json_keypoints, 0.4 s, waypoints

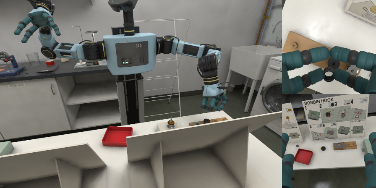R 316 -403 445, 86 1 -51, -7 -99 -14, 112, tips 19 -66 131, 19 66 131, -19 66 131, -19 -66 131. L 559 278 92, 34 12 -93, 33 -94 0, 0, tips 19 9 106, 19 -7 106, -19 -13 109, -19 13 109. Base. Camera 1021 -173 485, -87 20 -46, 25 97 -4
{"right": {"points": [213.0, -404.9, 506.4, 320.4, -338.2, 454.1, 311.6, -468.3, 435.8], "thumb": [18.6, -65.8, 131.2], "index": [18.6, 65.7, 131.2], "middle": [-18.6, 65.7, 131.2], "ring": [-18.6, -65.7, 131.2]}, "left": {"points": [518.0, 263.3, 203.6, 562.1, 268.1, 91.6, 555.4, 287.0, 91.6], "thumb": [18.6, 8.7, 106.2], "index": [18.6, -7.1, 105.6], "middle": [-18.6, -13.3, 108.5], "ring": [-18.6, 13.4, 108.7]}, "base": [0.0, 0.0, 0.000]}

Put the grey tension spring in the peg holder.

{"right": {"points": [213.0, -404.8, 506.4, 320.5, -338.2, 453.9, 311.6, -468.3, 435.8]}, "left": {"points": [520.6, 300.2, 161.4, 563.4, 310.4, 49.3, 554.4, 328.2, 49.3], "thumb": [18.6, 9.1, 106.2], "index": [18.6, -7.1, 105.2], "middle": [-18.6, -8.0, 105.0], "ring": [-18.6, 7.9, 105.1]}, "base": [-0.1, 0.0, 0.000]}
